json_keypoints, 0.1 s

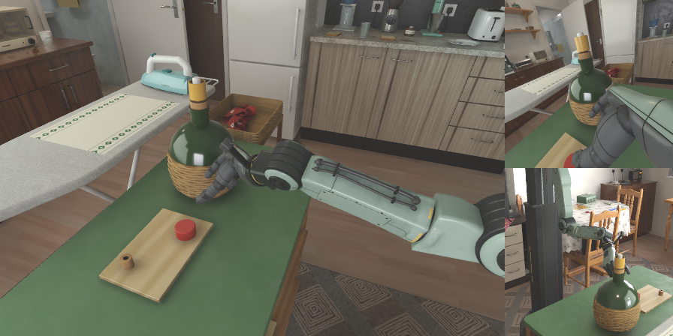R 686 -78 149, 68 22 -70, 30 -95 0, 51, tips 19 8 149, 19 103 150, 8 53 89, -14 49 80. Camera 380 417 588, 30 -77 -56, -93 -36 1
{"arm": {"points": [603.7, -103.8, 232.8, 675.2, -43.9, 149.5, 696.5, -111.2, 149.2], "thumb": [19.2, 8.4, 148.6], "index": [19.3, 103.4, 149.8], "middle": [7.8, 52.9, 89.3], "ring": [-13.6, 48.6, 79.9]}}

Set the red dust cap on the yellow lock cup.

{"arm": {"points": [606.8, -84.3, 184.7, 676.0, -21.7, 101.4, 699.8, -88.6, 101.1], "thumb": [19.2, 8.5, 148.6], "index": [19.2, 102.8, 149.8], "middle": [7.8, 52.5, 88.6], "ring": [-13.7, 48.5, 79.3]}}
